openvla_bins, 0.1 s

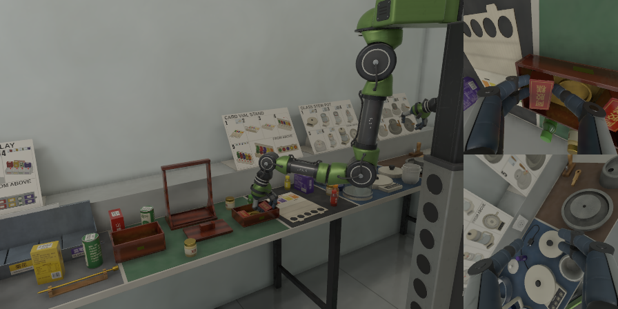R 958 -165 1712, 4 48 87, 87 41 -27, 54, tips 0 -36 145, 12 35 146, -12 35 146. L 154 232 1403, 28 76 59, -84 49 -23, 31, tips 0 25 145, 12 -23 146, -12 -23 147. Base. Camera 664, -4 -96 -27

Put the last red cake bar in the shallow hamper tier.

128 128 128 128 128 128 111 128 128 128 128 128 128 128 128 128 128 128 129 122 130 128 32 128 128 128 128 128 128 128 128 128 128 128 128
